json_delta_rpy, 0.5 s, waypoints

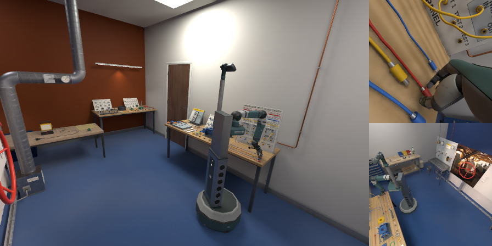R 504 16 795, 14 -31 -94, 89 46 -2, 13, tips 15 27 124, 15 66 125, 6 44 74. Base. Camera -883 -1442 1711, 24 93 -28, 97 -23 5

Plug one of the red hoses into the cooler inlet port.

{"arm": {"position": {"x": -0.3, "y": -0.4, "z": -1.0}, "rotation": {"roll": -0.1, "pitch": 0.2, "yaw": -0.1}, "grip": 0.00, "thumb": {"thumb_x": 0.1, "thumb_y": 7.5, "thumb_z": 0.0}, "index": {"index_x": 0.9, "index_y": -9.9, "index_z": 0.5}, "middle": {"middle_x": -0.1, "middle_y": 0.2, "middle_z": 0.3}}}
